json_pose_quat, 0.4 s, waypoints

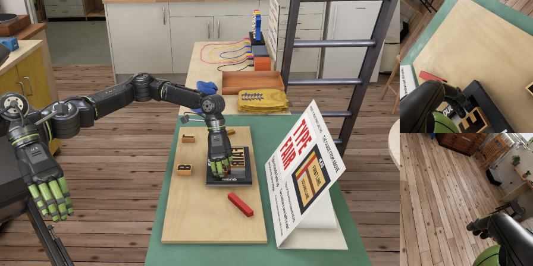R 424 29 265, 0 0 -100, 100 0 0, 96, tips 15 -12 123, 21 106 124, 4 106 125, -13 107 122, -28 104 102. L 340 612 50, -6 31 -95, -70 66 26, 35, tips 15 -21 124, 24 -71 125, 7 -71 125, -10 -42 57, -22 -41 51. Base. Camera 1216 -202 828, -68 56 -47, 65 76 -3
{"right": {"position": [0.424, 0.029, 0.265], "rotation": [0.000, 0.707, 0.707, -0.001], "gripper": 0.096, "thumb": [0.015, -0.012, 0.123], "index": [0.021, 0.106, 0.124], "middle": [0.004, 0.106, 0.125], "ring": [-0.013, 0.107, 0.122], "little": [-0.028, 0.104, 0.102]}, "left": {"position": [0.340, 0.612, 0.050], "rotation": [0.033, -0.379, 0.911, 0.158], "gripper": 0.035, "thumb": [0.015, -0.021, 0.124], "index": [0.024, -0.071, 0.125], "middle": [0.007, -0.071, 0.125], "ring": [-0.010, -0.042, 0.057], "little": [-0.022, -0.041, 0.051]}, "base": [0.000, 0.000, 0.000]}

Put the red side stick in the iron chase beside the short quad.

{"right": {"position": [0.424, 0.030, 0.265]}, "left": {"position": [0.327, 0.623, 0.049], "rotation": [0.020, -0.374, 0.908, 0.189], "gripper": 0.034, "thumb": [0.015, -0.022, 0.124], "index": [0.024, -0.072, 0.125], "middle": [0.007, -0.072, 0.125], "ring": [-0.010, -0.041, 0.064], "little": [-0.021, -0.040, 0.057]}}
